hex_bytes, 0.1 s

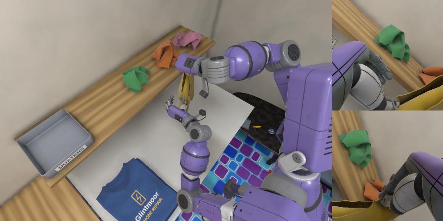R 81 514 546, 13 78 62, -90 -17 41, 0, tips 14 43 123, 22 49 125, 4 48 126, -11 46 119. L 54 676 519, 10 26 96, 99 0 -10, 33, tips 14 -22 125, 21 -71 125, 4 -71 126, -12 -72 122. Base. Camera 1826, 0 83 56, 100 0 0

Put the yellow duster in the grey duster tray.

800800800800800800FFA8008008008008008008008008008008008007FB80281A800800800A74800800800800800800800800800800800800800800800
